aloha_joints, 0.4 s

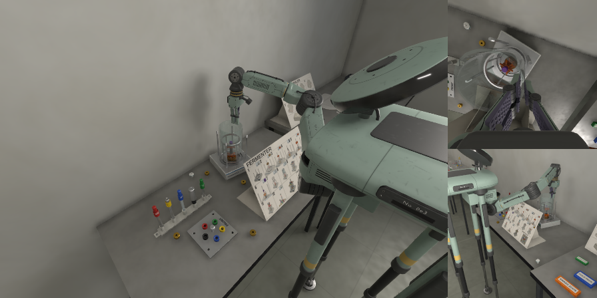R joints 57 115 -80 81 116 -102 11, 751 -102 278, 0 4 -100, 32 -95 -4, 6. Torso joints 614. Base. Camera 31 601 862, 61 -51 -61, -67 -74 -4
[0.992, 2.006, -1.392, 1.413, 2.019, -1.782, 0.195, 0.05, 0.614, 0.000, 0.000, 0.000]

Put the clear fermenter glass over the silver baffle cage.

[1.024, 1.922, -1.449, 1.523, 1.969, -1.681, 0.225, 0.00, 0.614, 0.000, 0.000, 0.000]
